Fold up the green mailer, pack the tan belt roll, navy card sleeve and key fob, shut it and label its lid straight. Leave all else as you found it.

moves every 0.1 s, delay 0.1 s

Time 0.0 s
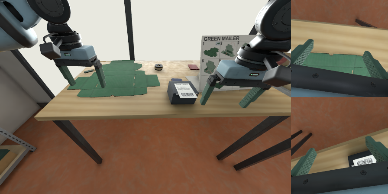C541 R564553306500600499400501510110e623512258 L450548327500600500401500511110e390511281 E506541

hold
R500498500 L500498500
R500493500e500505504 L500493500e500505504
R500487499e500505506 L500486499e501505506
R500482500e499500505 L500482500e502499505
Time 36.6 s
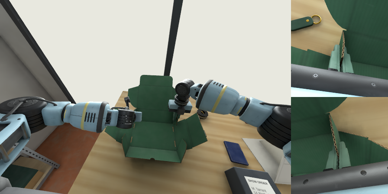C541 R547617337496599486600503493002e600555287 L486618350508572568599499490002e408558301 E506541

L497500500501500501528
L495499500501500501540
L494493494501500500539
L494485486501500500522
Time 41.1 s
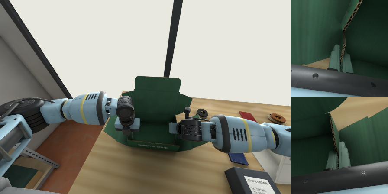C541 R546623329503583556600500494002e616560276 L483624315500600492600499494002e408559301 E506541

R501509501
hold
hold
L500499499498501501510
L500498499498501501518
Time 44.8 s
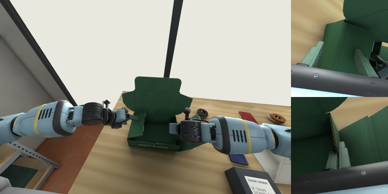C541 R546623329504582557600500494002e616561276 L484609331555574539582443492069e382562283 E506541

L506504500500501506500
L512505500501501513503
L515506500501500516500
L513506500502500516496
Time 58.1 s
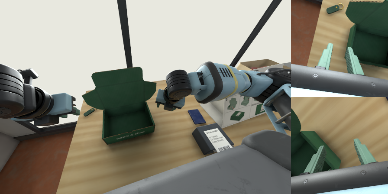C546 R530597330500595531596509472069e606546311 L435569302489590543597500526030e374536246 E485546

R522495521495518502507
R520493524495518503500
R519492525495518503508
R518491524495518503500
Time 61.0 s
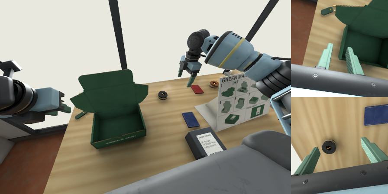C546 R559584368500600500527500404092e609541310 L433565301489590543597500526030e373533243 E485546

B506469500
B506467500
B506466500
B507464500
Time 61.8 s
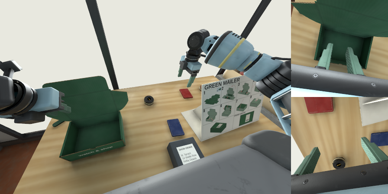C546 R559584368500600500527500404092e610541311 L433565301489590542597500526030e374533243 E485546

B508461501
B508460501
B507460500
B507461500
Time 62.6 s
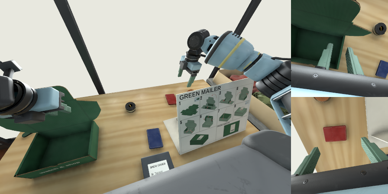C546 R559584368500600500527500404092e608541310 L433565301488590542597500526030e372533242 E485546

B506466500
B506468500
B506470500
B505472500
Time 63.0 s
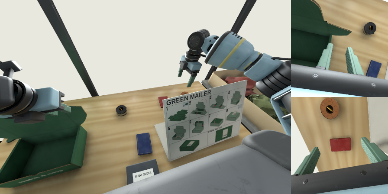C546 R559584368500600500527500404092e608541310 L433565301488590542597500526030e372533242 E485546

B505474500
B505477500
B504479500
B503482500
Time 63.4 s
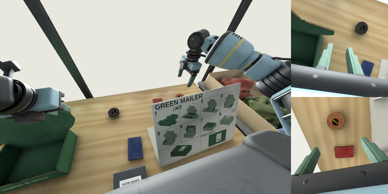C546 R559584368500600500527500404092e609541310 L432565301488590542597500526030e373533243 E485546

B503485500
B502488500
B502490500
B501493500
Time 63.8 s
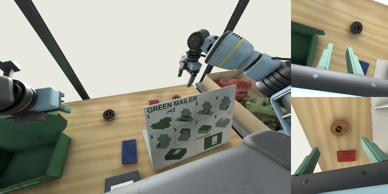C546 R559584368500600500527500404092e608541310 L433565301488590542597500526030e372533242 E485546

hold
hold
hold
hold
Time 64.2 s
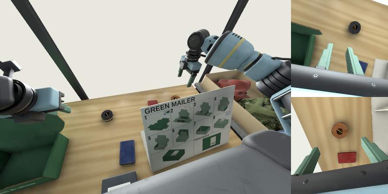C546 R559584368500600500527500404092e608541310 L433565301488590542597500526030e372533242 E485546

hold
hold
hold
hold
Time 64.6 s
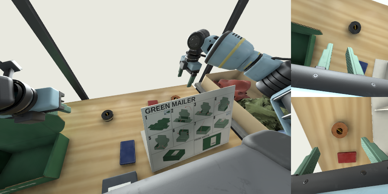C546 R559584368500600500527500404092e608541310 L433565301488590542597500526030e372533242 E485546

Re500496500
Re501489499
Re502482498
Re501483499
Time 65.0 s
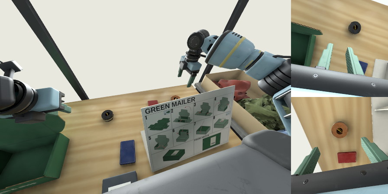C546 R559585368500600500527500404092e608539310 L433566301488590543597500526030e372533242 E485546

Re500483499
Re499480498
Re498481499
Re498482499
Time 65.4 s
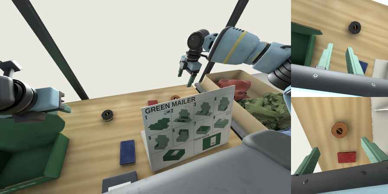C546 R559584368500600500526500404092e608529309 L432565301488590543597500526030e372533242 E485546

Re497483498 Le500501500
R499496501e496480497
Re495482498
Re494482498
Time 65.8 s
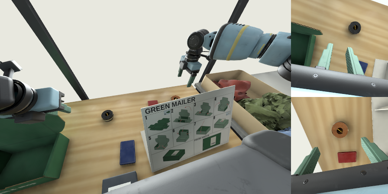C546 R559584368500600499526499404092e606521308 L433566300489590542597500526030e372533242 E485546

Re493479497
Re492482498
Re491480497
hold
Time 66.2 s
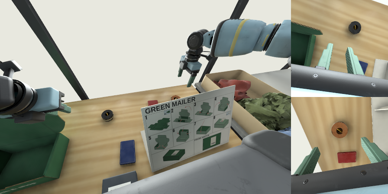C546 R559584368500600500526500404092e604515307 L433565301488590543597500526030e372534242 E485546

Re496495500
hold
hold
hold
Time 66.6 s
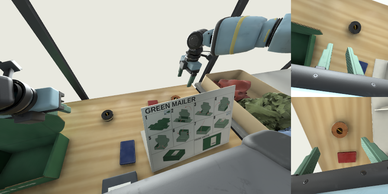C546 R559584368500600499526499404092e602511306 L433565301488590542597500526030e372533242 E485546

hold
R498518500e501511504
R495536499e504525507
R495544499e505532508
R495542500501499500500e505533507
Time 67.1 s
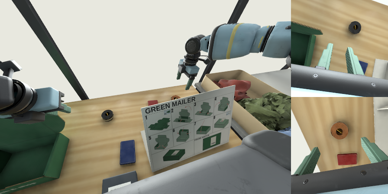C546 R558594368500600499526499404092e603520309 L433565301489590542597500526030e372533242 E485546

R497542500e503533506 Le500500500
R499540499e501529505
R500524500e500514502
Re499503501
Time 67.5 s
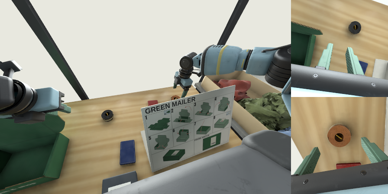C546 R557609367500600500527500404092e603530311 L433565301489590542597500526030e372533242 E485546

hold
hold
R500512500
R500524500
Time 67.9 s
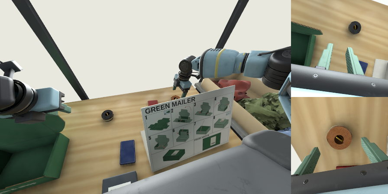C546 R557612368500600500527500404092e603532312 L433566301488590542597500526030e372533242 E485546

R500529500
R500526500
R500521500
R500515500
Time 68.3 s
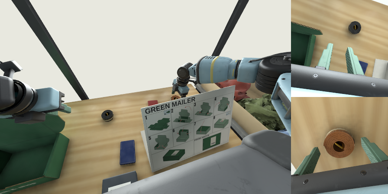C546 R557624367500600500527500404092e601538313 L433566301488590542597500526030e372533242 E485546

R500508500
hold
hold
R500500500500500500494
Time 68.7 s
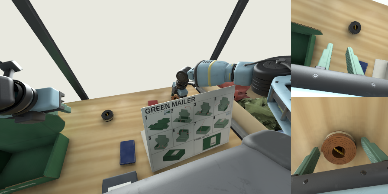C546 R557627368500600500527500404092e601539313 L433566301488590542597500526030e372533242 E485546

hold
R500500500500500500494
R500500499500500500494
R500500499500500500494
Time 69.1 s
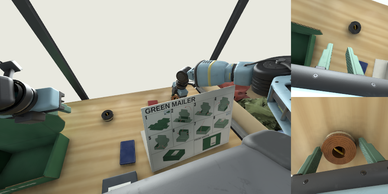C546 R557627367500600500527500404080e601539313 L433566301488590542597500526030e372533242 E485546

R500500500500500500494
R500500501500500500494
R500500500500500500494
R500500500500500500494
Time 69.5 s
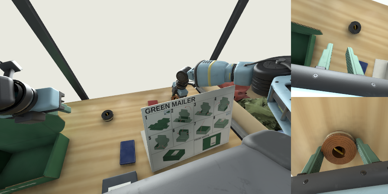C546 R557627368500600500527500404068e601539313 L433566301488590542597500526030e372533242 E485546

hold
R500500500500500500494
hold
R500500500500500500494
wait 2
R498480501e501488499 L488487492
R494460503e501478498 L476474483
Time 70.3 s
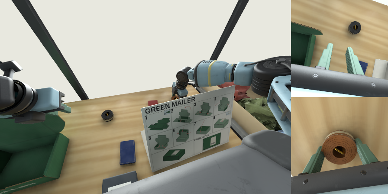C546 R557626367500600500527500404067e601537313 L432565300489590542597500526030e371533240 E485546

R487452507 L470468479
R481457510 L470470479
R477460515 L470470481
R477464515 L473472482
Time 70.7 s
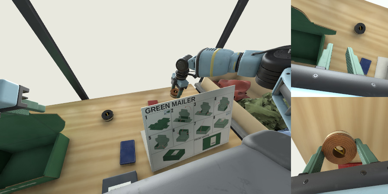C546 R552609370500600500527500404067e599531314 L421553293489590543597500526030e367530229 E485546

R485478509 L483482488
R495491503
hold
hold
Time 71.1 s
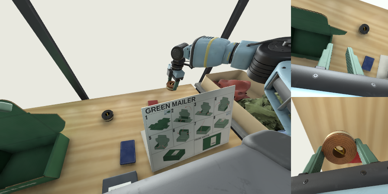C546 R546599374501600500527500404067e593528315 L414545288489590543597500526030e365529221 E485546

hold
hold
hold
L499500500
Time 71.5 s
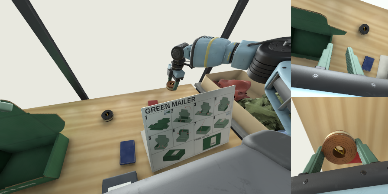C546 R546599374500600500527500404067e593528315 L414546288488590543597500526030e365529221 E485546

hold
hold
hold
hold
B500503500
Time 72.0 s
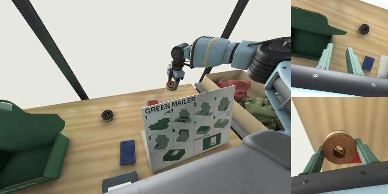C546 R546599374500600500527500404067e593528315 L413545288488590543597500526030e365529221 E485546

B499506500
B498509500
B498511500
B497514500
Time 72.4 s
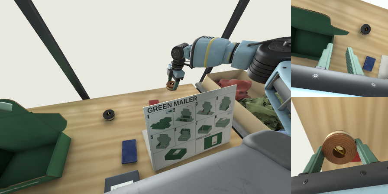C546 R546599374500600500527500404067e593528315 L413545288488590543597500526030e365529221 E485546

B497517500
B496519500
B496522500
B495524500
